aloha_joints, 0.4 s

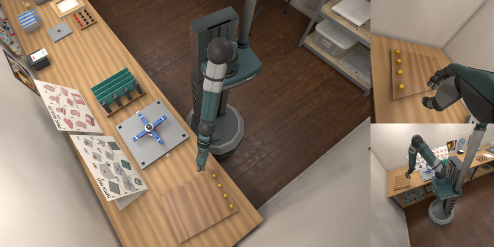R joints 41 34 123 -15 5, 457 -324 945, 5 3 -100, 70 -71 1, 29, tips 16 25 124, 24 68 125, 7 69 125. Torso joints 720. Base. Camera 728 -453 2100, -41 10 -90, 40 91 -8
[0.721, 0.597, 2.143, -0.259, 0.095, 0.30, 0.016, 0.025, 0.124, 0.024, 0.068, 0.125, 0.007, 0.069, 0.125, 0.720, 0.000, 0.000, 0.000]

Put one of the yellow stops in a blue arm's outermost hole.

[0.596, 0.785, 1.996, -0.288, 0.000, 0.30, 0.016, 0.025, 0.124, 0.024, 0.068, 0.125, 0.007, 0.069, 0.125, 0.720, 0.000, 0.000, 0.000]
